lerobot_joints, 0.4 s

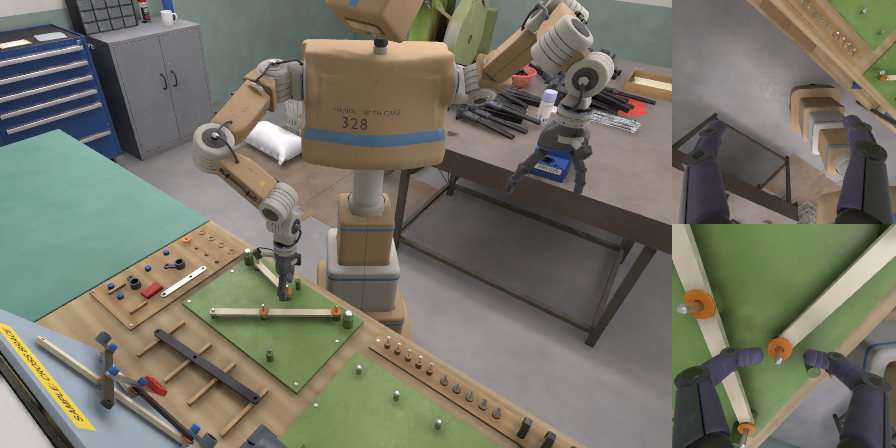R joints 76 31 -110 95 -64 -15 -18, 350 -248 31, 0 -1 -100, -99 17 0, 39, tips 0 -28 130, 0 27 131. L joints 142 14 -146 71 -75 58 -141, 446 309 434, 0 0 -100, 0 -100 0, 126, tips 0 75 146, 0 -74 147. Torso joints 597. Base. Camera 1171 -162 900, -79 4 -61, 3 100 3
{"right_j1.pos": 76.4, "right_j2.pos": 31.2, "right_j3.pos": -110.2, "right_j4.pos": 94.9, "right_j5.pos": -63.6, "right_j6.pos": -14.6, "right_j7.pos": -17.6, "right_grip.pos": 31, "right_thumb_x.pos": 0.0, "right_thumb_y.pos": -28.5, "right_thumb_z.pos": 129.8, "right_index_x.pos": 0.0, "right_index_y.pos": 27.2, "right_index_z.pos": 130.8, "left_j1.pos": 141.9, "left_j2.pos": 14.5, "left_j3.pos": -145.7, "left_j4.pos": 71.2, "left_j5.pos": -74.8, "left_j6.pos": 58.0, "left_j7.pos": -140.9, "left_grip.pos": 100, "left_thumb_x.pos": 0.0, "left_thumb_y.pos": 74.5, "left_thumb_z.pos": 146.0, "left_index_x.pos": 0.0, "left_index_y.pos": -74.0, "left_index_z.pos": 146.6, "t1.pos": 596.9, "forward.pos": 0.0, "left.pos": 0.0, "turn_left.pos": 0.0}

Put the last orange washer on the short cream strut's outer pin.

{"right_j1.pos": 80.0, "right_j2.pos": 42.7, "right_j3.pos": -109.6, "right_j4.pos": 108.8, "right_j5.pos": -67.1, "right_j6.pos": -16.0, "right_j7.pos": -15.8, "right_grip.pos": 31, "right_thumb_x.pos": 0.0, "right_thumb_y.pos": -28.3, "right_thumb_z.pos": 129.6, "right_index_x.pos": 0.0, "right_index_y.pos": 27.3, "right_index_z.pos": 130.7, "left_j1.pos": 142.0, "left_j2.pos": 14.5, "left_j3.pos": -145.7, "left_j4.pos": 71.3, "left_j5.pos": -74.8, "left_j6.pos": 57.9, "left_j7.pos": -140.9, "left_grip.pos": 100, "left_thumb_x.pos": 0.0, "left_thumb_y.pos": 74.5, "left_thumb_z.pos": 146.0, "left_index_x.pos": 0.0, "left_index_y.pos": -74.0, "left_index_z.pos": 146.6, "t1.pos": 596.9, "forward.pos": 0.0, "left.pos": 0.0, "turn_left.pos": 0.0}
